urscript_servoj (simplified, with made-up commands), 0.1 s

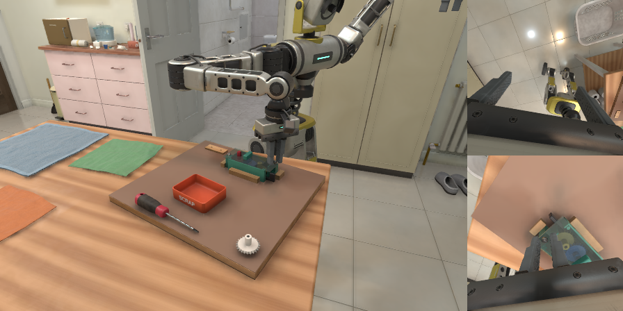R joints 92 104 -92 131 -91 90 -136, 262 -403 1004, 0 0 -100, -29 -96 0, 18. L joints -20 147 48 71 140 -114 27, 386 265 1375, 0 0 -100, 0 -100 0, 110. Torso joints 462. Base. Camera 733 -957 1400, -67 57 -47, 65 76 0
right: servoj([1.6013, 1.8210, -1.6096, 2.2898, -1.5823, 1.5663, -2.3801])
right: rq_move(213)
left: servoj([-0.3453, 2.5744, 0.8345, 1.2343, 2.4410, -1.9843, 0.4675])
left: rq_move(0)
set_torso([0.462])
set_base([0.000, 0.000, 0.0000])

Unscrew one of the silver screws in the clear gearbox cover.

right: servoj([1.5693, 1.8209, -1.5824, 2.2904, -1.5799, 1.5584, -1.8996])
set_base([0.000, 0.000, 0.0001])
